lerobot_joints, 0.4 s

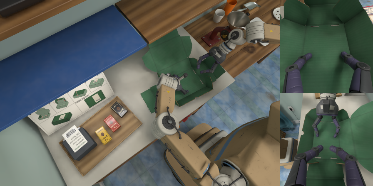R joints 114 30 -100 88 -52 31 170, 473 -83 975, 8 61 -79, 99 -13 0, 16, tips 0 -17 146, 0 16 146. L joints 101 12 -108 65 -43 37 151, 484 9 868, -8 -62 -78, -99 14 -1, 80, tips 0 49 146, 0 -48 147. Torso joints 398. Base. Camera 249 485 1874, 31 -22 -93, -57 -82 0
{"right_j1.pos": 114.0, "right_j2.pos": 30.2, "right_j3.pos": -100.1, "right_j4.pos": 87.6, "right_j5.pos": -52.1, "right_j6.pos": 30.6, "right_j7.pos": 169.5, "right_grip.pos": 13, "right_thumb_x.pos": 0.0, "right_thumb_y.pos": -16.6, "right_thumb_z.pos": 145.9, "right_index_x.pos": 0.0, "right_index_y.pos": 16.4, "right_index_z.pos": 146.5, "left_j1.pos": 100.8, "left_j2.pos": 11.7, "left_j3.pos": -108.0, "left_j4.pos": 64.8, "left_j5.pos": -43.3, "left_j6.pos": 37.5, "left_j7.pos": 151.2, "left_grip.pos": 64, "left_thumb_x.pos": 0.0, "left_thumb_y.pos": 48.5, "left_thumb_z.pos": 146.1, "left_index_x.pos": 0.0, "left_index_y.pos": -48.2, "left_index_z.pos": 146.7, "t1.pos": 397.6, "forward.pos": 0.0, "left.pos": 0.0, "turn_left.pos": 0.0}

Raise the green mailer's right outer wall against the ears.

{"right_j1.pos": 112.5, "right_j2.pos": 29.2, "right_j3.pos": -99.1, "right_j4.pos": 86.7, "right_j5.pos": -52.6, "right_j6.pos": 29.5, "right_j7.pos": 169.0, "right_grip.pos": 17, "right_thumb_x.pos": 0.0, "right_thumb_y.pos": -22.6, "right_thumb_z.pos": 145.8, "right_index_x.pos": 0.0, "right_index_y.pos": 22.3, "right_index_z.pos": 146.5, "left_j1.pos": 100.2, "left_j2.pos": 10.8, "left_j3.pos": -108.7, "left_j4.pos": 63.6, "left_j5.pos": -43.3, "left_j6.pos": 37.3, "left_j7.pos": 151.1, "left_grip.pos": 71, "left_thumb_x.pos": 0.0, "left_thumb_y.pos": 43.0, "left_thumb_z.pos": 146.4, "left_index_x.pos": 0.0, "left_index_y.pos": -62.0, "left_index_z.pos": 145.9, "t1.pos": 396.5, "forward.pos": 0.1, "left.pos": -0.1, "turn_left.pos": 0.0}
